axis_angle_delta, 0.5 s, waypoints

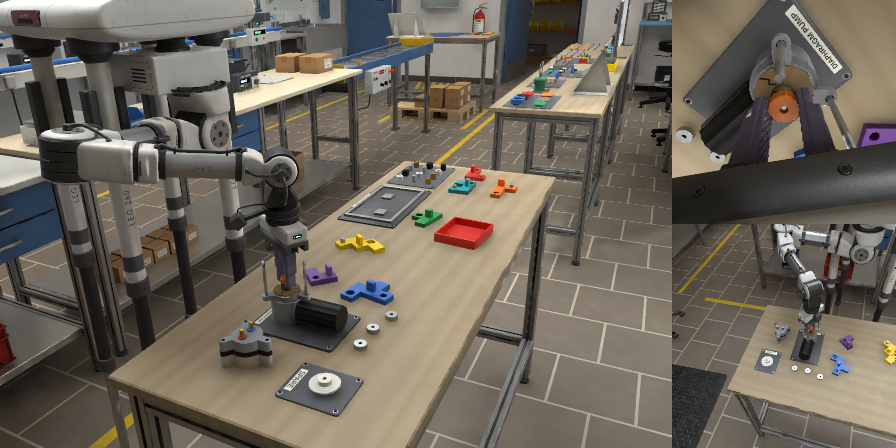R 577 -93 99, -1 -1 -100, -95 30 0, 24. Base. Camera 1315 -788 628, -60 70 -39, 76 64 -4

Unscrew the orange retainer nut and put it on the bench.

position: 0.1 0.1 0.1; rotation: 0.01 0.01 1.00 70.5; gripper: 2.0
base: 0.0 0.0 0.0
